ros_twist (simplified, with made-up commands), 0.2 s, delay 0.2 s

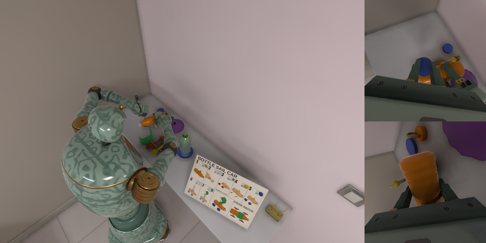R 543 250 64, 20 75 -63, -22 -59 -78, 64. L 484 310 154, 43 44 -79, 71 -71 -1, 24. Base. Camera -78 -582 1230, 48 43 -76, 67 -75 0

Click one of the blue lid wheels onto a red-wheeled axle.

right_twist: {linear: {x: 0.000, y: 0.000, z: 0.000}, angular: {x: 0.00, y: 0.00, z: 0.00}}
right_gripper: {position: 0.062}
left_twist: {linear: {x: 0.001, y: 0.000, z: -0.048}, angular: {x: 0.00, y: 0.00, z: 0.00}}
left_gripper: {position: 0.024}
cmd_vel: {linear: {x: 0.000, y: 0.000}, angular: {z: 0.00}}
